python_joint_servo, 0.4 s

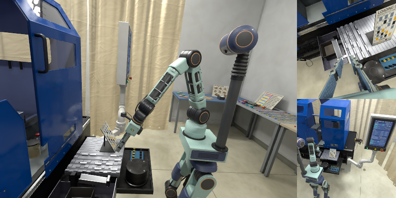R joints -26 17 1 126 -50 18 75, 494 160 1027, 46 -3 -89, -6 -100 0, 30. Torso joints 428. Base. Camera 375 886 1514, -2 -96 -26, -100 0 9
arm.servo_j([-0.453, 0.302, 0.013, 2.205, -0.865, 0.317, 1.308])
arm.gripper.move(0.030)
torso.move(0.428)
base.move(0.000, 0.000, 0.000)

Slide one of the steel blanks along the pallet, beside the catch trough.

arm.servo_j([-0.251, 0.541, 0.117, 2.095, -0.760, 0.219, 1.018])
